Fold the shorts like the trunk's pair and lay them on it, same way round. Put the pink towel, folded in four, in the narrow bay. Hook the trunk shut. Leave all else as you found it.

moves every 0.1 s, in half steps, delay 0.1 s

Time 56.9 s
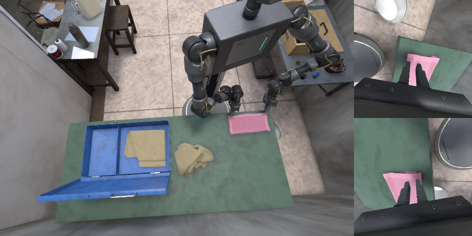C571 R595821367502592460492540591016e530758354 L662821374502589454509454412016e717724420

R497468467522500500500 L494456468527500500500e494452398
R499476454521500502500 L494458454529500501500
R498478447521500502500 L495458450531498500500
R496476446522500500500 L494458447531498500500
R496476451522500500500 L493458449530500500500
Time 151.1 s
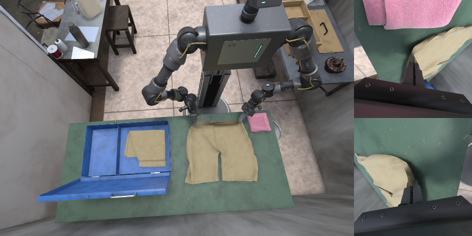C571 R526824349518582445495557582003e457741371 L610820355459574447505444418002e698744395

hold
hold
R498512504 L500516509503500499500
R496524512 L499534520504500500500
R495530518 L500542527507500499500
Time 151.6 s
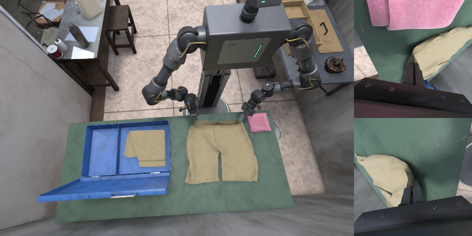C571 R526825350518581445495557582003e457742372 L610822357459575447504444417002e698744395

R495526518 L501540528507500499500
R496516512 L502526517
L501512507
hold
L500500500
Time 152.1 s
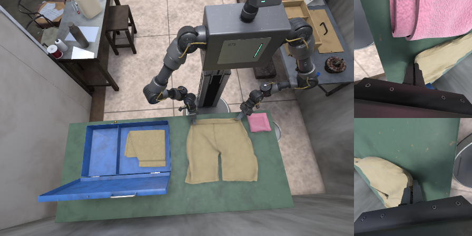C571 R526830353518581445495557582003e458744374 L610829361459576450504447415002e695746397

hold
hold
hold
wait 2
R500500500500500500513
hold
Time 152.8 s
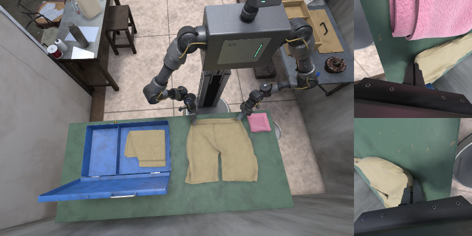C571 R526830353518581445495557582003e458744374 L610829361459576450504447415002e695746397

hold
R500500500 L500500500502500501500
hold
hold
hold
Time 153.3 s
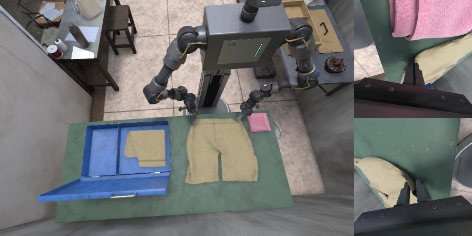C571 R525830353518581445495557582016e458744374 L610829361459577451505448415002e696746396

R498496517503500499500
R495494536506500501500
R492492545508500502500
R494488542509500500500
R493468526512500499500e470484514
R494446508518500500500
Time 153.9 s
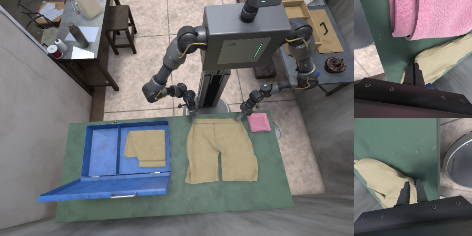C571 R524828360518584449495553585016e456744377 L610829361459577451505448415002e696746396

R491432495520500501500
R493432492521500499500
R494442486519506499500
R495456479516512499500
R497464476513516498500
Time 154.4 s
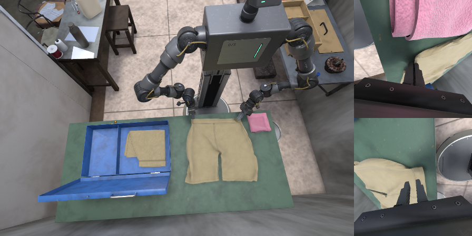C571 R523813360517591463497539592016e446731371 L610829361459577450505447415002e696746396

R497466476513518498500
R494468477513518498500
R491468473514518498500
R491464470517520498500
R490456463519524499500
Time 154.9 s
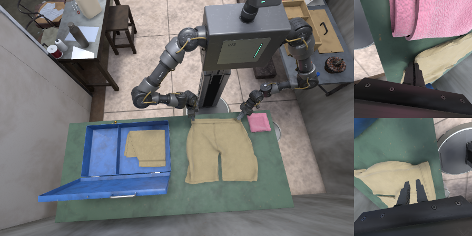C571 R522804354515594470511529595016e447719355 L609829361459577450505447415002e696746396

R489450460520526497500
R488448458522528498500
R490448459522528498500
R492446460522528498500e511424461
R493446461520528497500
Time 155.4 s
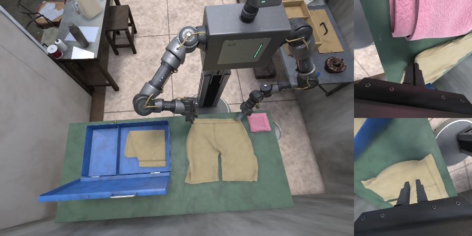C571 R520792344513597482532513594016e453703339 L610829361459577451505448415002e696746396

R495444457520528497500
R496436455513524496500
R496420451505520498500
R496410451499518497500e496416491
R498408452499518497500e497412494
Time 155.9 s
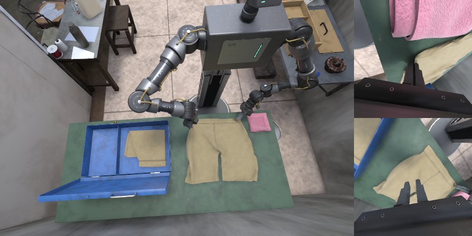C571 R518776333513599491552500585016e452686335 L610829361459577451505448415002e696746396

R498408452499518497500
R498406447498518499500
R495406448496518498500
R497406449497518496500
R499434463499512497500
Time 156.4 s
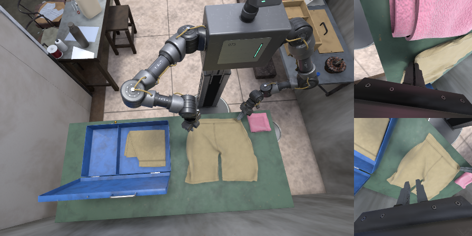C571 R517752320514598487565500576016e451666335 L610829361459577451505448415002e695746396

R499470484
R500494496
hold
hold
hold
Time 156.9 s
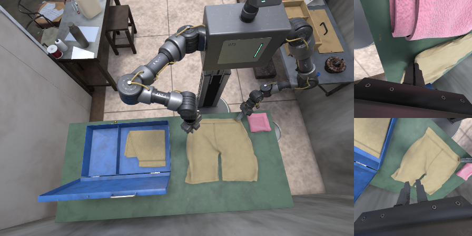C571 R517744316514598486569500572016e450661336 L610829361459577451505448415002e695746396

R499504502e502500501 L502498501e502504496
R500510500e502506501 Le506508497
R500518500e500516500 Le508512497
R503524499e500524500 Le510516498
R500530500e500530500 Le512522499
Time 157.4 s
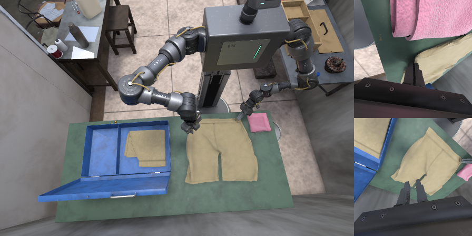C571 R517746316514598486569500572016e450662336 L610829361459577451505448415002e696747396

R500536500e500536500 L500498500e513526500
R500538500e500540500 Le514528498
R500542500e500542500 Le514530498
R500544500e500544500 Le513532500
R500544500e500544500 Le513532500
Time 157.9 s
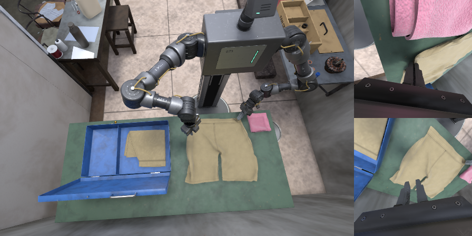C571 R517757316514598486569500572016e450674336 L610829361459577451504448415002e701755396

R500542500e500544500 Le511534501
R500542500e500542500 L500500500e511534501
R502540501e500540500 Le511534501
R502534501e500534500 Le509530500
R499528502e500530500 Le506524501
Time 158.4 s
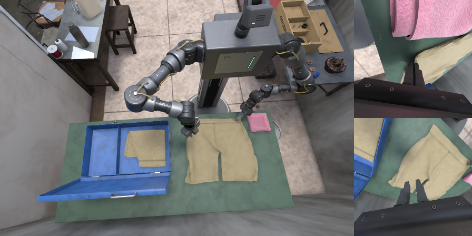C571 R517767316514598486569500572016e450682336 L610829361459577451504448415002e703762396

R500522500e500524500 L501502498e504518502
R500516500 L500502500e502514501
R500510500
hold
hold
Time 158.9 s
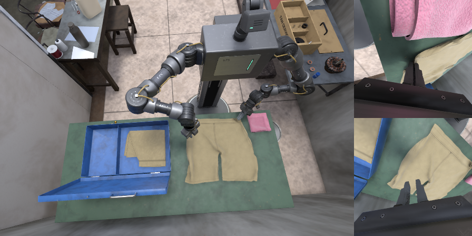C571 R517771316514598486569500572016e450688336 L610829361459577451505448415002e704766396

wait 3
R503502499 L498500499 B500500503
R505500498 L496500498 B500500506
R509500496500498500500 L496500498500502500500 B500500510
R512500495 L496500498 B500500512
R513500496500498500500 L493500496500504500500 B500500515
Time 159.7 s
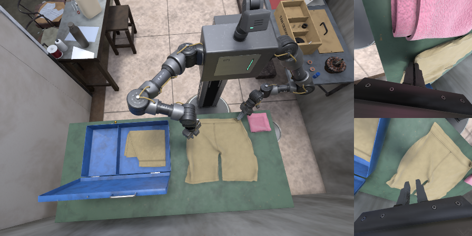C571 R521771314515598487567500574016e454688332 L610829361460577450506447415002e704766399

R511500497500498500500 L489500494500504500500 B500500516
R509500496 L488502494500506500500 B500500518
R508500497500498500500 L484502492500506500500 B500500520
R508500497 L482500491500508500500 B500500522
R508500497500498500500 L482500491501508498500 B500500522
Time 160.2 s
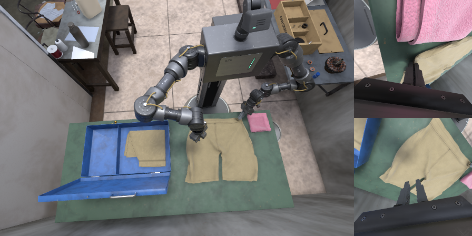C571 R530771310516598488561500579016e461688324 L612829362461576449507447415002e705766403

R505500498500498500500 L482500491501508498500 B500500523
L479500489500508500500 B500500523
R502500501 L476500490502510501500 B500500522
R499500502 L477500488502510501500 B500500521
R497500501 L479500489500510500500 B500500520
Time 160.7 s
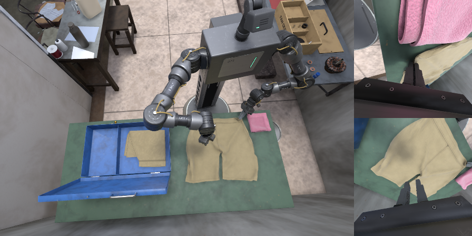C571 R542771307517598490553500585016e472688314 L612829362461576448508447416002e705766408

R496500500 L480500490500508500500 B500500518
R495500502 L480498490500508500500 B500500516
R492500503500502500500 L480498490500508500500 B500500514
R492500503 L483500493502508501500e496494469 B500500512
R490500502500502500500 L486500493502506501500 B500500509
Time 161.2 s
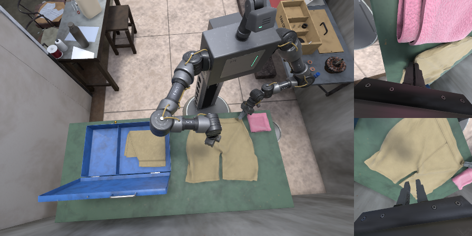C571 R549771305517598491548500588016e479688308 L612829362461576449508447416002e705766410

R490500502500502500500 L488500494502506501500 B500500506
R487500502500504500500 L489500494
R487500504 L493500496501504498500
R487500502500502500500 L495500497
R490500502500502500500 L495500497500502500500
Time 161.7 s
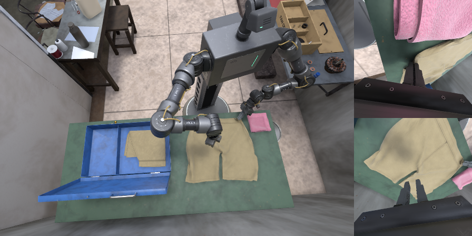C571 R549771305517598491548500588016e479688307 L610829361460577450506448415002e705765408

hold
hold
hold
R535516484496512500539 L497500501505504496500
R568532470491526500500 L498500499509508491500
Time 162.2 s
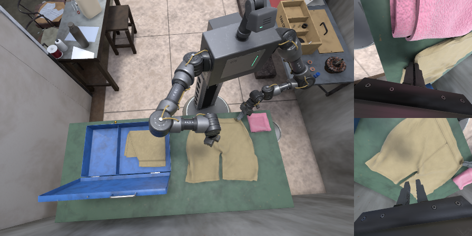C571 R547771305517598490549500587016e477688308 L610829361459577451505448415002e704765407

R588542460490532502500 L499500497512510490500
R592542458489532503500 L504500497514508491500
R589540458487532502500 L502500501514510491500
R587538462488534501500e619520483 L501498503513510489500
R585538463488534501500e624502492 L499500502513510489500
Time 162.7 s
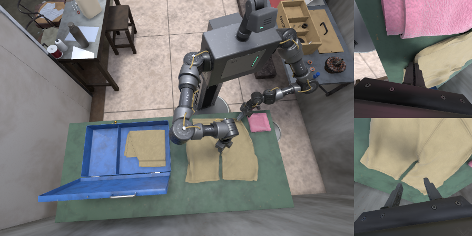C571 R567781296512597479569507572055e503694300 L609829360461583460495455411002e703760395

R586540461488532501500e626502500 L500500500513508489500
R587540458486532502500 L501500498513510489500
R588540460487532500500 L503500499513510489500
R586546468489532494500 L502500501512516490500
R586556473492530489500 L499500502511522492500
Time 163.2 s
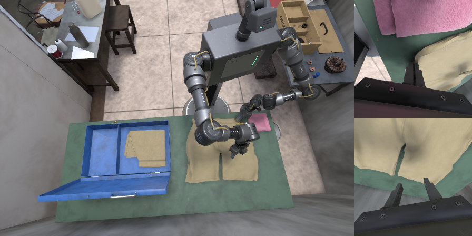C571 R589791286503594467586514549055e533698300 L610829360467590472484465408002e698754380

R586562477493530487500 L499500502511526492500
R591562477493530487500 L500500500512526495500
R591562477493530487500e582574542 L500500500512526495500
R591560477492530485500e573588549 L500500500512526495500
R589562476492530485500e571598562 L498498499510526494500
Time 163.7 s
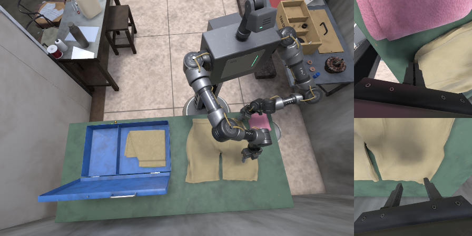C571 R611805280502592461597508524055e555714308 L610829361468594487464475410002e694748371

R579558478493528487500e579582573 L498500499510524494500
R550542486496518491500e556552554 L500500500506516497500
Re522522523
L499498502500502500500
hold
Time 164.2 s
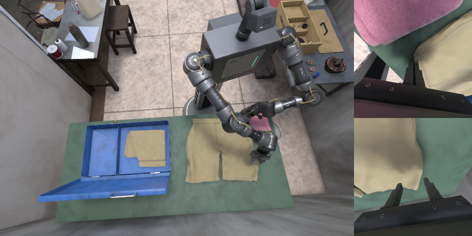C571 R626817276502590457600500505055e570729321 L610829360470595498449482416002e690744365

L498500499
hold
hold
R502500501e495514502
Re487528502
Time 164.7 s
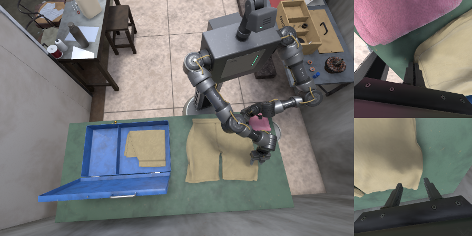C571 R626817276503590456600500506055e569730320 L610829360470595498449482416002e690744365

Re480538503
Re478538502
Re479540505
Re480542508
Re478544511
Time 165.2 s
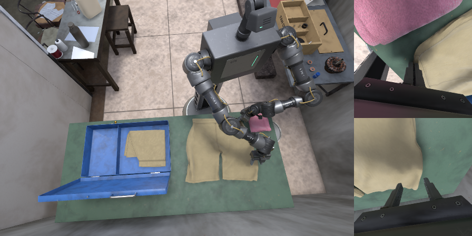C571 R626817276503590457600500506055e565738321 L610829360470595498449482416002e690744365

R499500497e479544514
Re481544515
Re482544518
Re483546520
Re484544523
